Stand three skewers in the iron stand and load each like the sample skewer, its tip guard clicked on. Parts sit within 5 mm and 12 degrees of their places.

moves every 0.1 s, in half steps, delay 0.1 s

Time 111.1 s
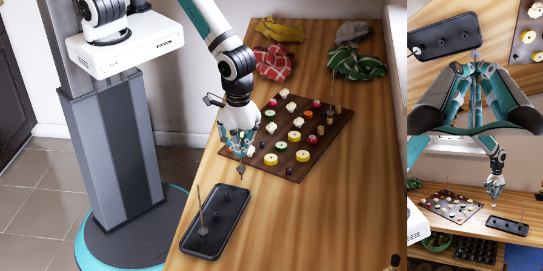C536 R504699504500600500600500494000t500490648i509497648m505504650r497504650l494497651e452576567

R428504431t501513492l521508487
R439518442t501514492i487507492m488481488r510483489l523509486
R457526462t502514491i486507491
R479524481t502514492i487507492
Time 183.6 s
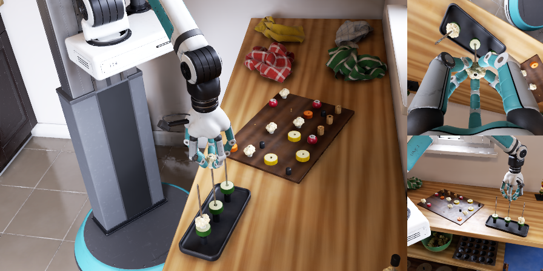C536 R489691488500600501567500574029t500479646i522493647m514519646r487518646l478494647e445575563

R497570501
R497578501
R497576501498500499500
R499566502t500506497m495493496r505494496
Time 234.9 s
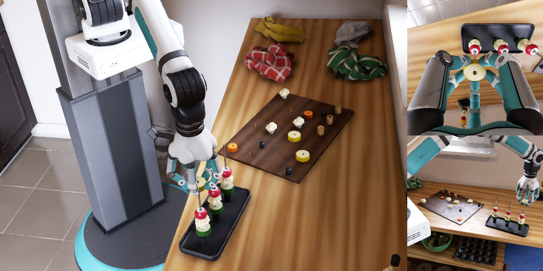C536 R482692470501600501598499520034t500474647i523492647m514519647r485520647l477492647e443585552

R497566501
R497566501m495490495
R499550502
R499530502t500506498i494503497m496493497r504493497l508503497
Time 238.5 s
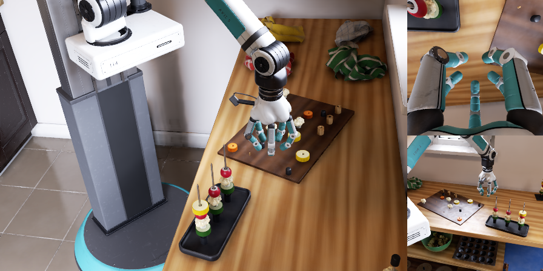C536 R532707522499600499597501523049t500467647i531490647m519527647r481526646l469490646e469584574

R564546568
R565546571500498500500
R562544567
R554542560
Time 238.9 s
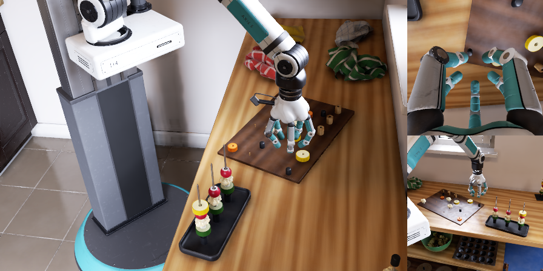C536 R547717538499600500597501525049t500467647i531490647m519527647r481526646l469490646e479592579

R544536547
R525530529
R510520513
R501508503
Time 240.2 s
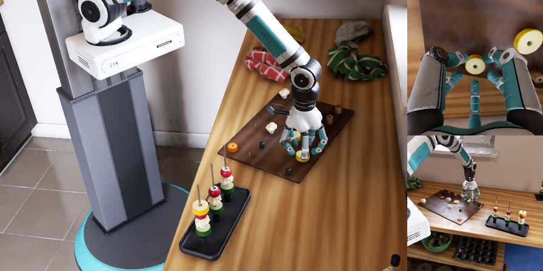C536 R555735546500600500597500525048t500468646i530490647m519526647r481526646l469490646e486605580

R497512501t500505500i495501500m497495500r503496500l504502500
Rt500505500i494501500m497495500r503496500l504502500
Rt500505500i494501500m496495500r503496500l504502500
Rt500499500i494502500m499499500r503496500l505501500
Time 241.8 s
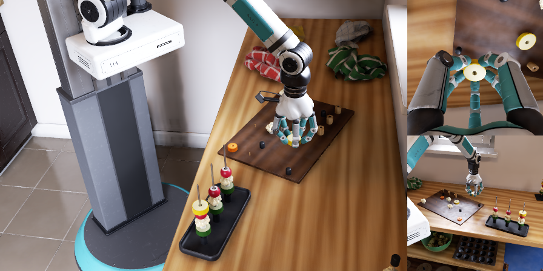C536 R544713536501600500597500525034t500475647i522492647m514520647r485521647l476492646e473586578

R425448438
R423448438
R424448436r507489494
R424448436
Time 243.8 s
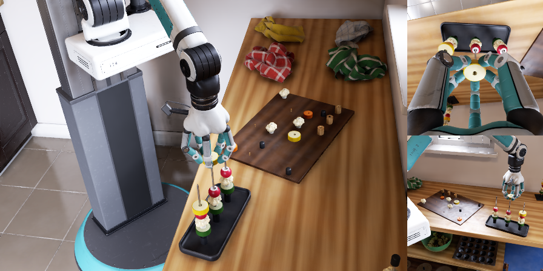C536 R489687488500600500597500525034t500475646i522492647m514520647r485520647l476492646e444573564

R499506502t500509496i490505495r506489495l508503497
R500514504
R500522504m494490495r506490495
R497526501i491504496
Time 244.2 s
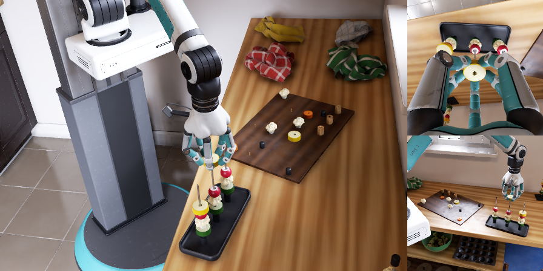C536 R490690488500600500597500525034t500475646i522493647m513520647r484520647l476492647e445574563

R497542501t500508496m495490495
R497556501
R497566501
R497564501
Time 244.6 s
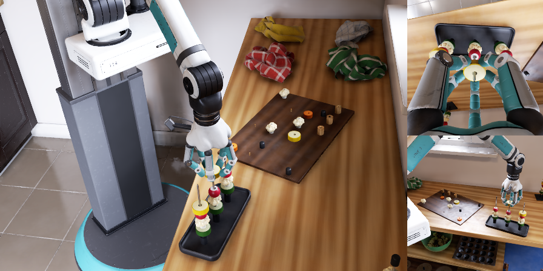C536 R490701488500600500597500525034t500475646i522493647m513520647r484520647l476492647e447579560

R497548501
R497528501t500506498i494503498m496493497r504493497l506502498
R497512501t500502499i498501499m499498499r501498499l502501499
R497504501t500499500i501500500m500501500r500501500l499500500
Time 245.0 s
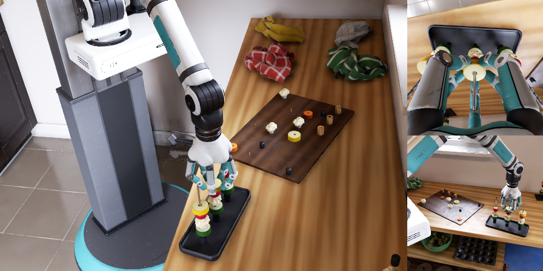C536 R490709488500600500597500525035t500474647i523492647m514520647r484521647l476492647e448583557

R497500501
Rt500499500m501500500r499500500l499500500
Ri501500500m501500500r499500500l499500500
Rt500497500i503499500m502502500r498502500l497499500
Rt500495499i507498499m505506499r497505499l495498499
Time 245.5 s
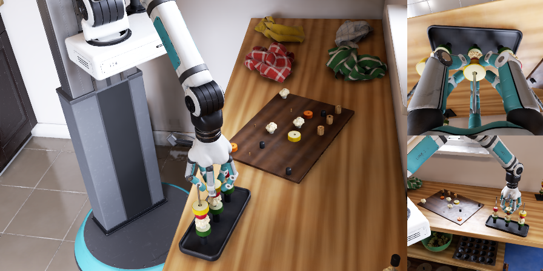C536 R490709488500600500597500525038t500473647i524492647m515521648r483522647l474492647e448583557

Rt500495499m504505499r498504499l496499499
R499494502t500499500i502499500m502501500r500501500l499500500
R497484501t500498500i503499500m502501500r499501500l498499500
R497466501t500499501
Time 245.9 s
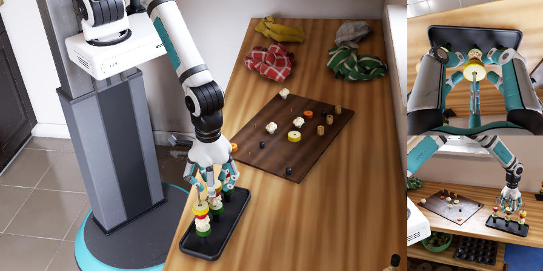C536 R490709488500600500597500525047t500468646i529490647m518525647r481525647l470491646e448582557

R497442501l499499500
R499420502500502500500i501500500r500501500
R499404502500504500500
R500400504500506500500
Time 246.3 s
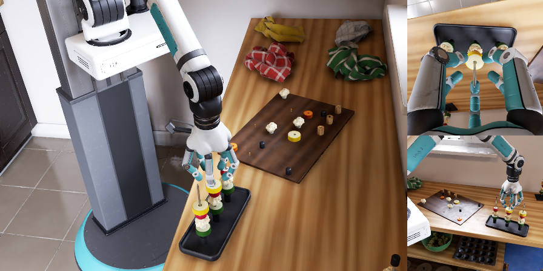C536 R490695488500600500597500524049t500467647i531490646m519526647r481526647l469490646e445575563

R508408514500506500500
R521430530502506501500
R535462548502506501500
R548492564500508500500
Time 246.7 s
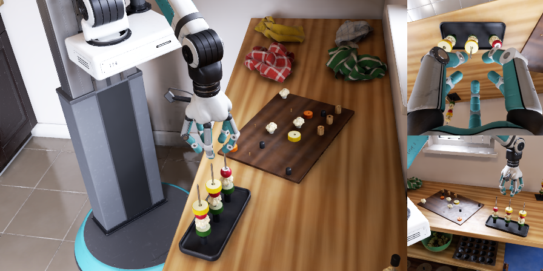C536 R493678493500600500598500520049t500467647i531490646m519526647r481526647l469490646e444569570

R554518575500508500500
R557534578500508500500
R556542576500508500500
R556546576501508498500
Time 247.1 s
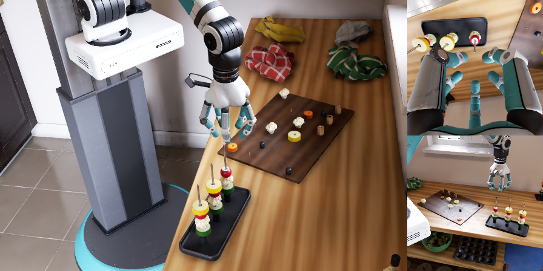C536 R505683509500600499599501514049t500467647i531490646m519526647r481526647l469490646e449568576

R556548576501508498500
R554548575501508498500
R554546575501508498500
R554546575500508500500
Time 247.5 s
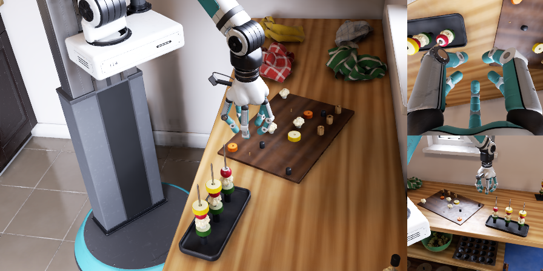C536 R518694525500600500600500507049t500467647i531490646m519526647r481526647l469490646e457570580

R554546575500508500500
R554546575501508498500
R554546575501508498500
R555546573501508498500
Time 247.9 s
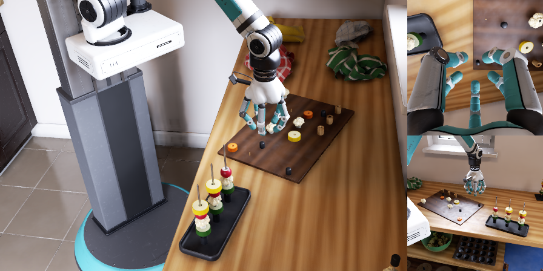C536 R530704542500600500600500501049t500467647i531490646m519526647r481526647l469490646e466575584

R554546575503508499500
R556546576501508498500
R556546576500506500500
R551544572500504500500
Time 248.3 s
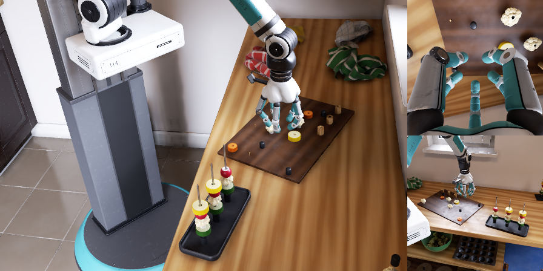C536 R543715558500600500600500495049t500467647i531490646m519526647r481526647l469490646e477583590

R546542563
R535536548
R521528530
R508518514
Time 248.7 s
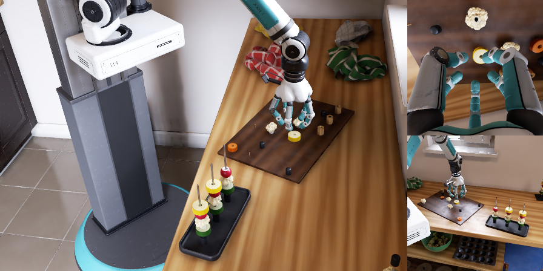C536 R552724570499600500600501494049t500467647i531490646m519526647r481526647l469490646e484590594

R500508504
hold
hold
hold
hold
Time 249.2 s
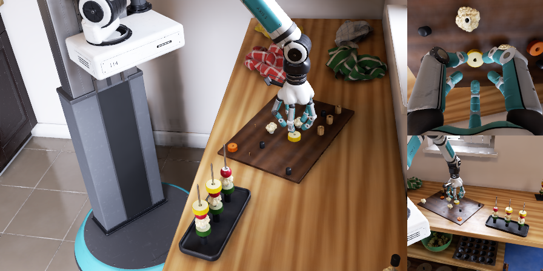C536 R553726571500600500600500494049t500467647i531490646m519526647r481526647l469490646e484591594

R496508500
R496520500
R496536499
R496546499501500498500t500502500i499500500m498498500r501499500l501501500
R496542500t500506500i496501500m496496500r503496500l504502500
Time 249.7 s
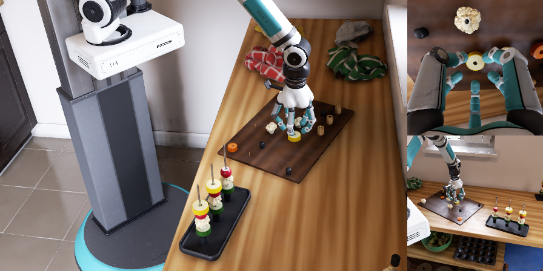C536 R552732571500600500600500494049t500467647i531490646m519526647r481526647l469490646e487595593

R497526501
R497510501t500506500i496502500m497495500r503496500l504501500
R497502501t500506500i495502500m497495500r503496500l505501500
Rt500506500m497495500r503496500
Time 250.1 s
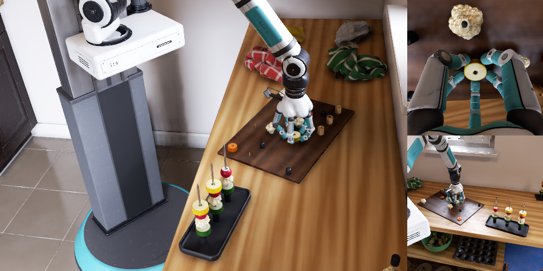C536 R552737571500600500600500494038t500474647i527491647m516522647r484522647l473491646e488598592

Rt500500499i495501500m499499499r503496500l505501500
Ri495501500r500499500l499500500
Rt500503499i499500500m498497499r501498499l502501500
R497496501t500508498i495502497m495493497r504494497l506502497
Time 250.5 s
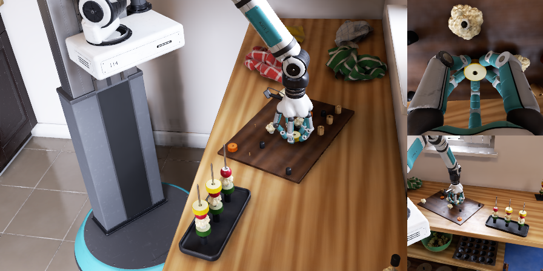C536 R552737571500600500600500494036t500474647i524492647m516521647r485521647l474491647e488598592

R496486500t500511497i491503495m492489495r507490495l512504495
R496474499t500512495i488504494m491487493r509488493l514505493
R489456489
R477444476t500510495m491488493l512504494
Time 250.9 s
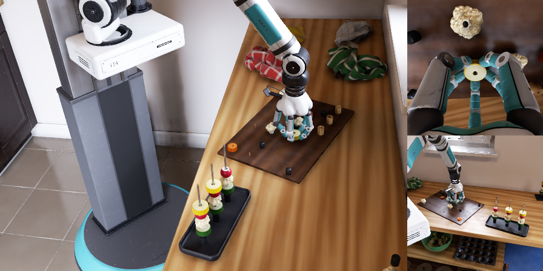C536 R552734571500600500600500494033t500477647i523493646m515520647r486520647l476492647e486594592

R460440454500496500500m490488493
R445444438500490500500
R437446430500486500500
R433448429500484500500
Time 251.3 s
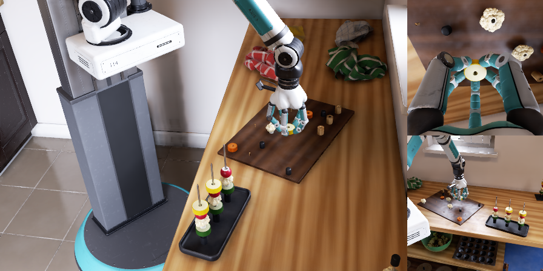C536 R543722560501600500600499499033t500477647i523493646m515520647r486520647l476492646e477584588

R434448427499484502500
R436448428499484502500
R436448428499482502500
R436446428500482500500
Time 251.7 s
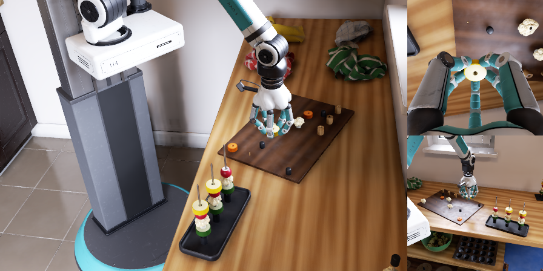C536 R530711544500600500599500511033t500477647i523493646m515520647r486520647l476492646e466576582

R435446429500484500500
R435446429499484502500
R436448428497484501500
R436448428498484499500
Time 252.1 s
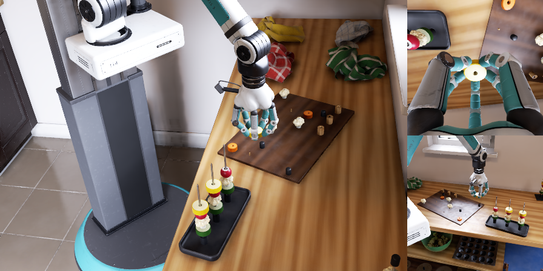C536 R515698526500600500597500525033t500477647i523493646m515520647r486520647l476492646e456570579

R434448427500484500500
R437448430499486502500
R445456438499492502500
R453466449
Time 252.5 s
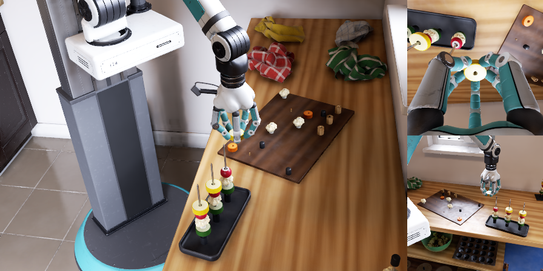C536 R503689513500600500594500534033t500477647i523493646m515520647r486520647l476492646e448567576

R468484466t500510496i488502495m490489494l512505495
R481500482
hold
R496500499
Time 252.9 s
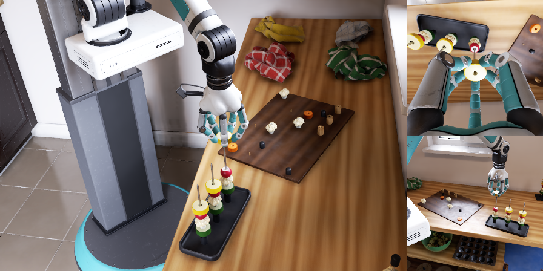C536 R498687506500600500594500535033t500476647i523493646m515520647r486520647l476492647e446567574

R497498501
hold
R497500501
R499506502t500509496i490502495m491490494r508490494l511505494
R499516504
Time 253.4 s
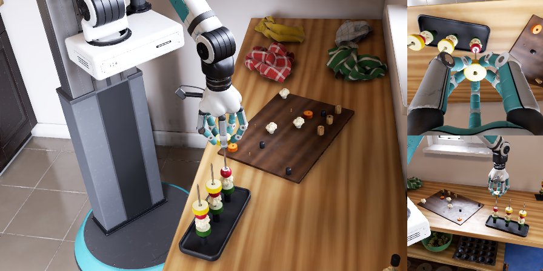C536 R498687506500600500594500535033t500476647i523493646m515520647r486520647l476492647e446568573

R499522504m491491495r507490495l510505495
R497526501t500508497i491501496
R497542501r507491495
R496556500l509505496
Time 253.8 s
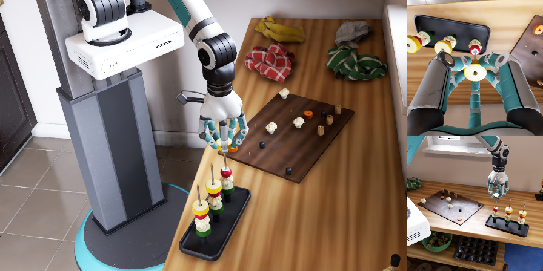C536 R498693506500600500594500535033t500476647i523493646m515520647r486520647l476492647e448570571

R497566501
R497564501
R497550501
R497530501t500506497i493501497m494493496r505493496l507503496
